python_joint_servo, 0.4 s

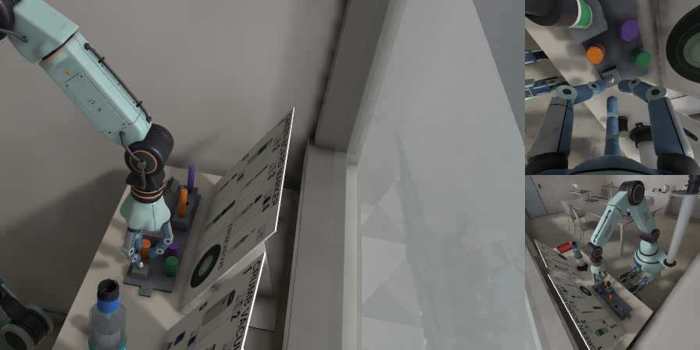R joints -18 21 104 -5 45 50, 437 143 77, -1 0 -100, 87 -49 -1, 22, tips 0 -19 146, 16 9 146, -17 9 147. Torso joints 145. Camera 997 -640 1036, -31 73 -61, 86 49 15
arm.servo_j([-0.307, 0.361, 1.819, -0.082, 0.780, 0.873])
arm.gripper.move(0.022)
arm.move_thumb(0.000, -0.019, 0.146)
arm.move_index(0.016, 0.009, 0.146)
arm.move_middle(-0.017, 0.009, 0.147)
torso.move(0.145)

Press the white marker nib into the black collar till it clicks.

arm.servo_j([-0.307, 0.370, 1.828, -0.086, 0.760, 0.877])
arm.gripper.move(0.021)
arm.move_thumb(0.000, -0.018, 0.146)
arm.move_middle(-0.017, 0.009, 0.146)
